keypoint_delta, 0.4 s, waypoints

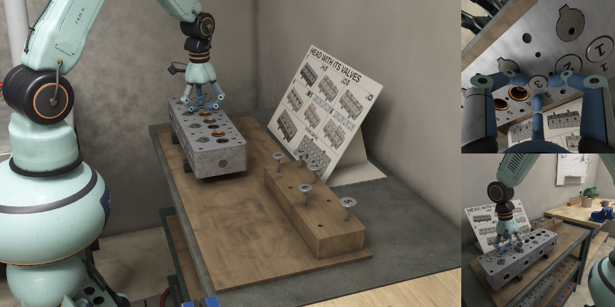R -106 556 1390, -1 100 0, 74 1 67, 36, tips 0 -27 132, 22 13 132, -22 13 132. Base. Camera 681, -2 45 89, 100 4 0

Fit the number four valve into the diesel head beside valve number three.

R515471485496500486503500512t500495500i506503501m495503500 B500500500
